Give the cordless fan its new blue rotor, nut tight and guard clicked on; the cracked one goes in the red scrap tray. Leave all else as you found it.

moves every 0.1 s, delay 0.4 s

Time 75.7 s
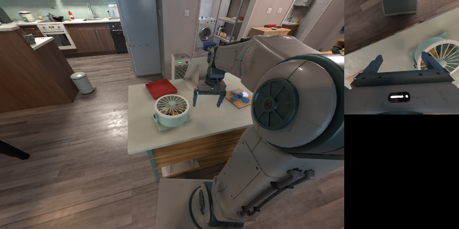C546 R542596359499600500400499502110e538519274 E502546

hold
B500500498
B500500491
B500500481
B500500470
R501500500 B500500462
B500500454
R501500500 B500500446
B500500439
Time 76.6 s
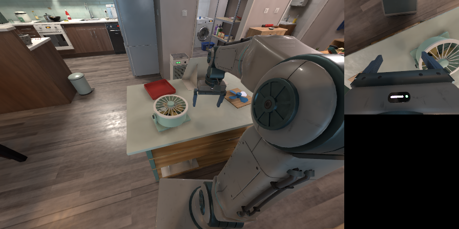C546 R542596359499600500400499502110e538519274 E502546

B500500433
B500500428
R501500500 B500500423
B500500419
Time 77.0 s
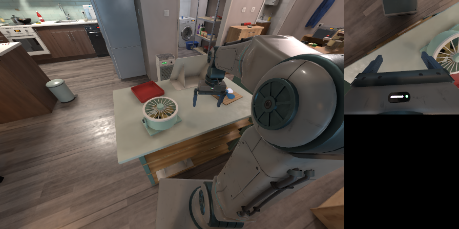C546 R542596359499600500400499502110e538519274 E502546

B500500416
B500500415
B500500414
B500500415
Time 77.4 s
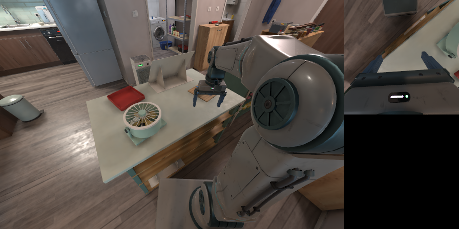C546 R542596359499600500400499502110e538519274 E502546

B500500417
B500500420
B500500423
B500500428
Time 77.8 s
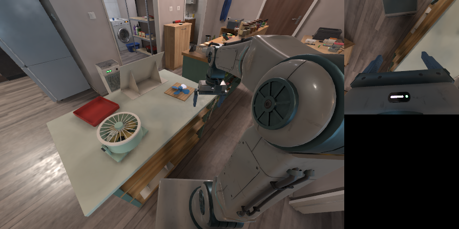C546 R542596359499600500400499502110e538519274 E502546

B500500434
B500500441
B500500449
R499500500 B500500457
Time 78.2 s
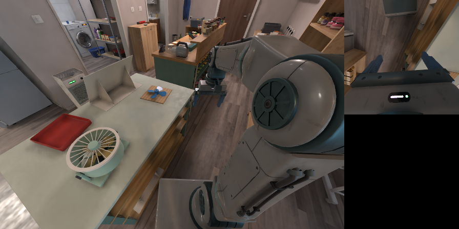C546 R542596359499600500400499502110e538519274 E502546

B500500466
B500500474
B500500484
R499500500
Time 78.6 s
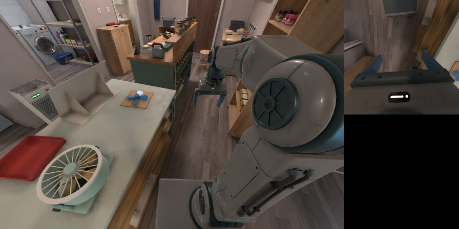C546 R542596359499600500400499502110e538519274 E502546

B501500503
B502500512
B503500522
B505500533
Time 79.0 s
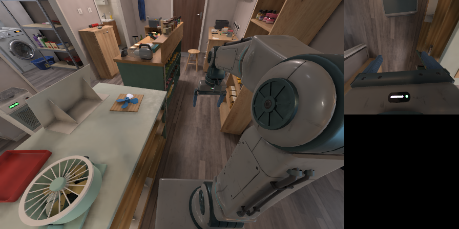C546 R542596359499600500400499502110e538519274 E502546

R499499500 B507500541
R499500500 B508500549
B509500556
B510501563
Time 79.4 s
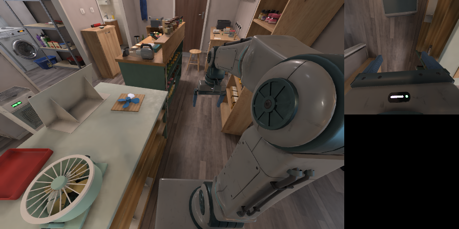C546 R542596359499600500400499502110e538519274 E502546

B511501569
B512501574
R499500500 B513501578
B513501581
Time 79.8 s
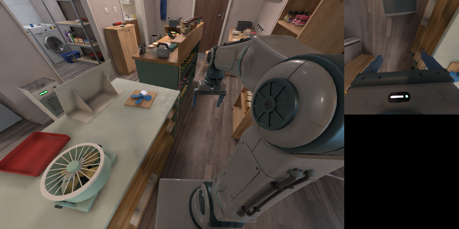C546 R541596359499600500400499502110e538519274 E502546

B514501584
B514501585
B514501585
B513501584
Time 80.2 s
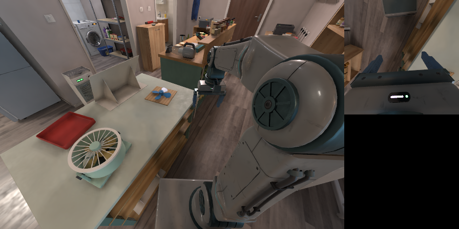C546 R541596359499600500400499502110e538519274 E502546

B513501582
B513501579
B513501574
B511501569
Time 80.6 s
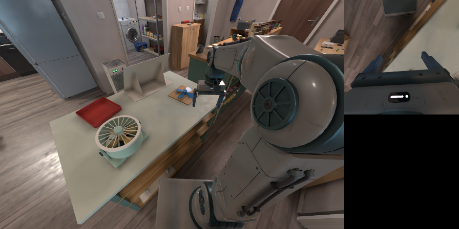C546 R541596359499600500400499502110e538519273 E502546

B510501563
B509501556
R501500500 B508501548
B507501539
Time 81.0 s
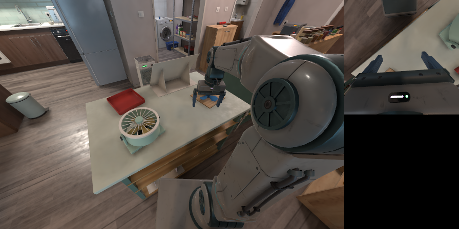C546 R541596359499600500400499502110e538519274 E502546

B505501530
B504500521
R501499500 B502500513
B502500508
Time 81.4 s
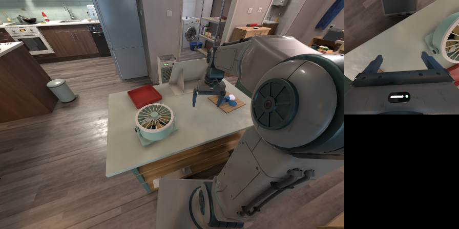C546 R541596359499600500400499502110e538519273 E502546

R501500500 B506501515
B513501531
R499501501 B520501549
B525502559
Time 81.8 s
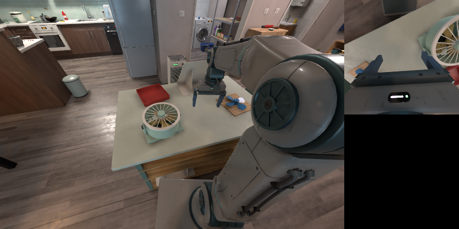C546 R541596359499600500400499502110e538519274 E502546

R499500500 B526502563
B525502558
B521501547
B515501532
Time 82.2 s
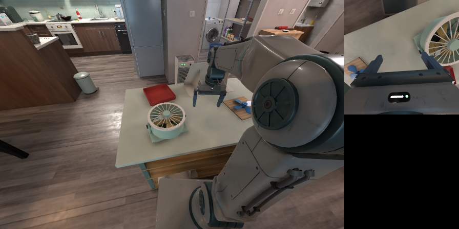C546 R542596359499600500400499502110e538519274 E502546

B506501515
R502499499
hold
hold
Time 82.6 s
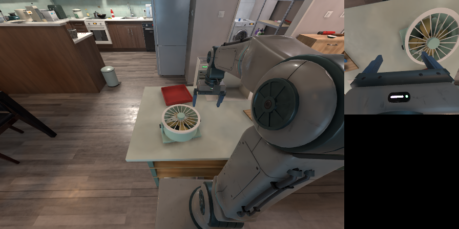C546 R541596359499600500400499502110e538519273 E502546

hold
hold
B500500500 E499500
E484500
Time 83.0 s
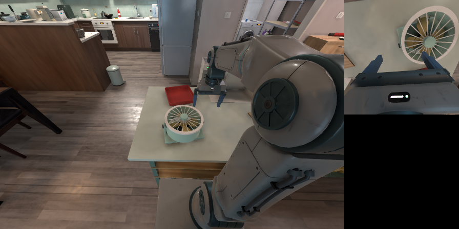C546 R542596359499600500400499502110e538519274 E502546

E456500
E428500
E413501
E422501
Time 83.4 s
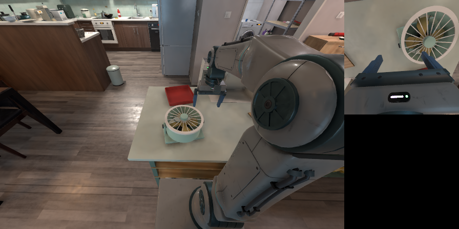C546 R542596359499600500400499502110e538519274 E502546

E448500
hold
hold
hold
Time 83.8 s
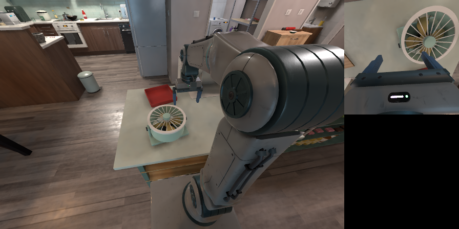C546 R510596365499600500402499479110e527519281 E488546

hold
hold
hold
R492502496500508500460
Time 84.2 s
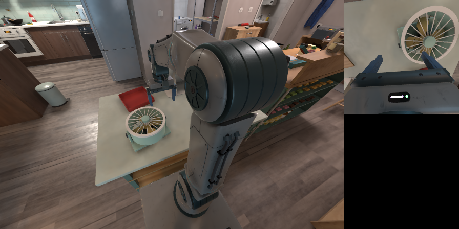C546 R486596365499600499408499462110e517519286 E478546

R482505492500516500460
R472508487500524500474
R466511484500529500500
R463511483501531500500
R464510484501531500500
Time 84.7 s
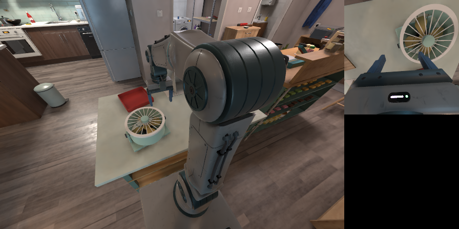C546 R484597364499600499405499469077e517519286 E478546

R471508487500527500500
R480506491500521500500
R490503495500512501500
R497501498
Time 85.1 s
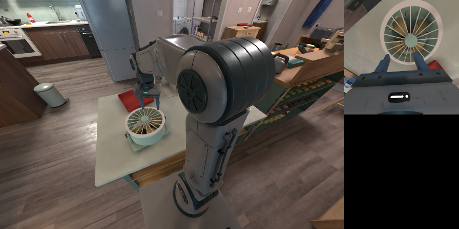C546 R470601357500600500400500510066e515519286 E478546

hold
hold
R500509497
R501518494
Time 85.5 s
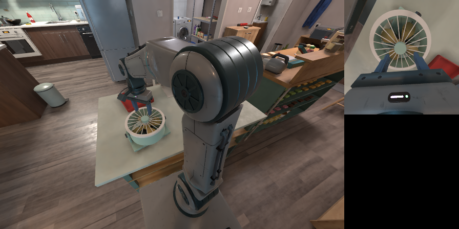C546 R462603354500600500406500535066e513519287 E478546

R501523494
R500522497
R500518499
R500513500
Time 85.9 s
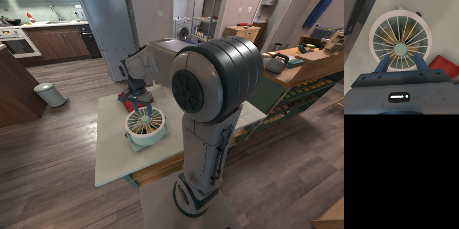C546 R462606353500600500406500535066e513519287 E478546

R500507499
hold
R500500500
hold
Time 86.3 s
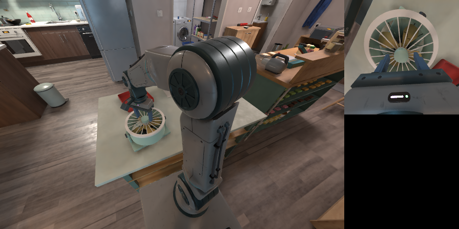C546 R463614352500600500406500535066e512520289 E478546

R500500500500500500460
R500500500500500500460
R500500500500500500460
R500500500500500500490
R500499500500500500490
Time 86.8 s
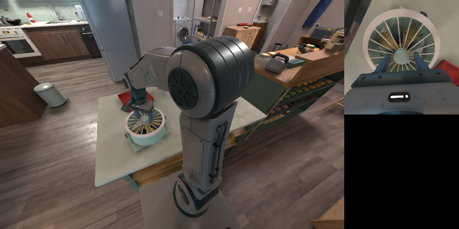C546 R463615352500600500406500535066e512520289 E478546

R500496500500500500490
R500492500
R500487500
R500487501
R500486500
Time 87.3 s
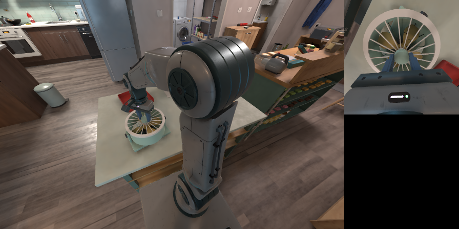C546 R463615352500600500406500535040e512520289 E478546

R500486500
R500491500
hold
hold
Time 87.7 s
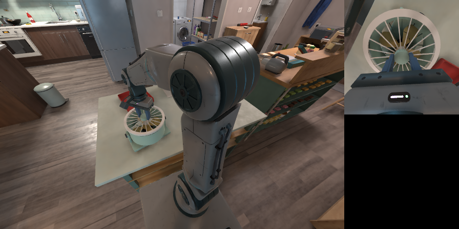C546 R463610352500600500406500535040e513519288 E478546

hold
R512500506500505500500
R525500513500511500500
R537500520500520500500
R543501523500529500500
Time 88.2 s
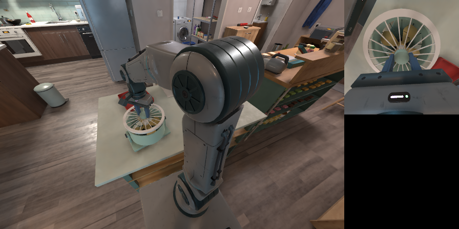C546 R463607352500600500406500535040e513519287 E478546

R547501525501535500500
R549501526501537500500
R548501526500538499500
R547501526500538499500
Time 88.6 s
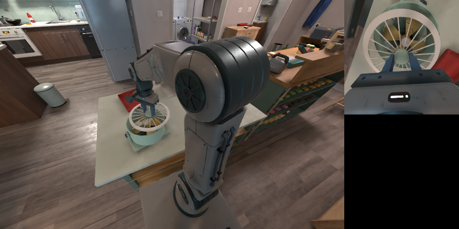C546 R471607357500600500413500549040e515519287 E478546

R547502526500538500500
R547505524501538500500
R542517522501538500500
R536528519501538500500
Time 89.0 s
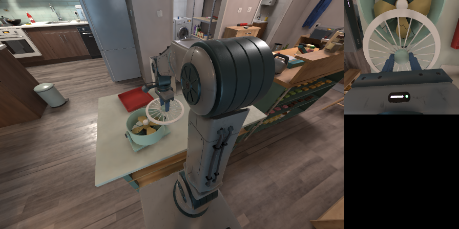C546 R491608368500600500450500587040e516519289 E478546

R531538517500538500500
R527543515500536499500
R524546513501530499500
R521545512501522500500
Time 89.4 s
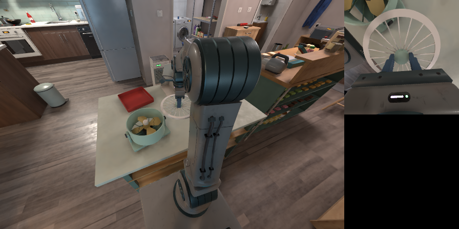C546 R510611378499600500504500600040e517521297 E478546

R515540508501512500500
R507533504500505500500
R502523501
R500516500
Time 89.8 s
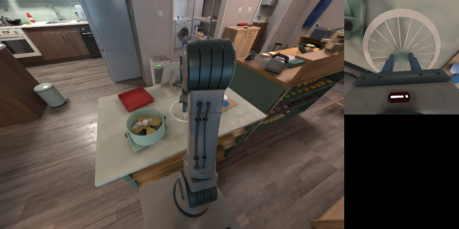C546 R522629385500600500553500585040e516525310 E478546

R500508500
hold
hold
R500502500501500500526
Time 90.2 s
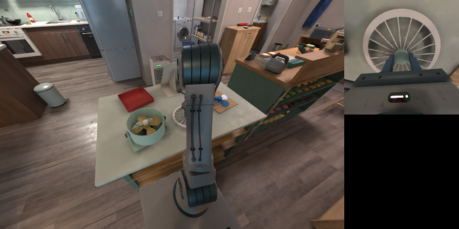C546 R526643387500600500563500578040e515529320 E478546

hold
hold
R500499500
R499492500
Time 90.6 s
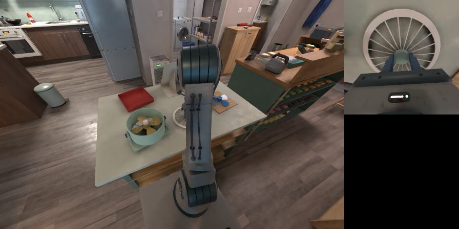C546 R526645387500600500563500578040e515530321 E478546

R498481499
R492470495
R482464489500501500500
R472463485499502500500
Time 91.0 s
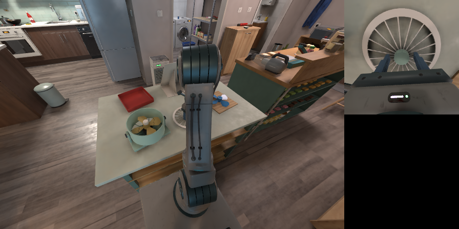C546 R526645387500600500563500578066e515530321 E478546

R466465482499504500500
R464467481500505500500
R464467480500506500500
R463468480500506500500
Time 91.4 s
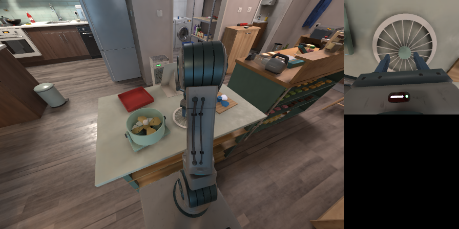C546 R523634385500600501563500577066e515526313 E478546

R462471480500506500500
R460478478500506500500
R457488477500506500500
R454496476499506501500
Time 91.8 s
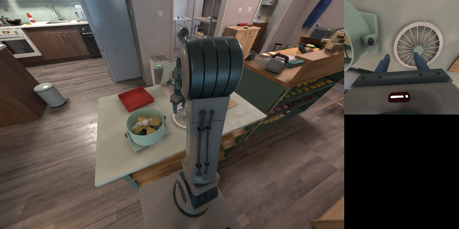C546 R508620377500600500568500573066e515521299 E478546

R453498475499506501500
R463499480500505501500
R478500488
R490500495500501500500
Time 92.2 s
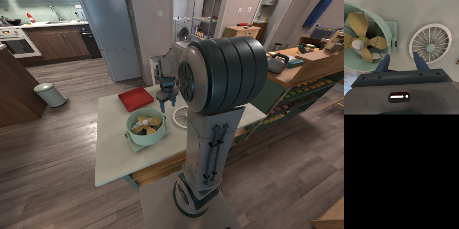C546 R491611368501600501575499567066e515519290 E478546

R494500497
R494500497
R495501497
R494500497500501500500e495500497
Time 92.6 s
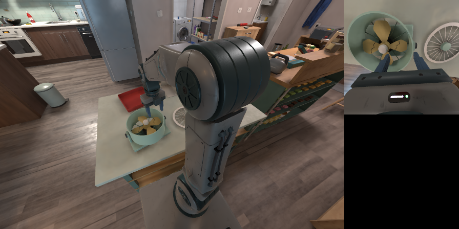C546 R476610359500600501579500562066e515519287 E478546

R494500497e492500496
R492500496500501500500e490500495
R492500496e489501494
R493499496500501500500e489501492
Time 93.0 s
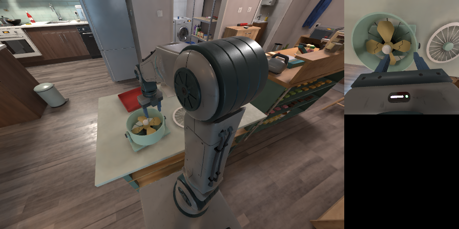C546 R474610358500600500579500561066e514519287 E478546

R493498495e490500492
R493498496e493500494
R494499497500501500500e495500496
R494499497e495501496
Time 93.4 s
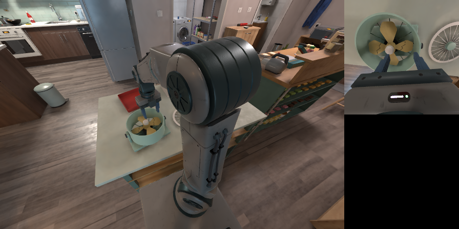C546 R471611357500600500580500560066e511519286 E478546

R489499494500501500500e488501492
R482500490500502500500e480503487
R484500491e483502488
Re493501494
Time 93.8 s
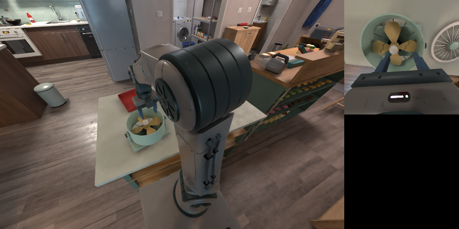C546 R468610355500600500581500559066e508520283 E478546

hold
hold
R499510500500501500500e487503496
R500519500500502500500e475506493
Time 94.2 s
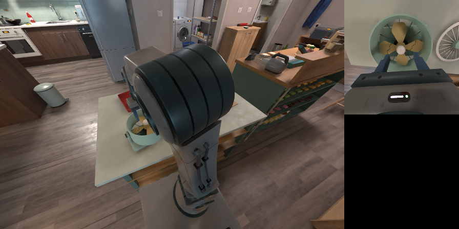C546 R463610352500600500582500557066e502520280 E478546

R500524500500502500500e470508493
R501522501500502500500e472508495
R500518501e477508497
R499514500e484506498
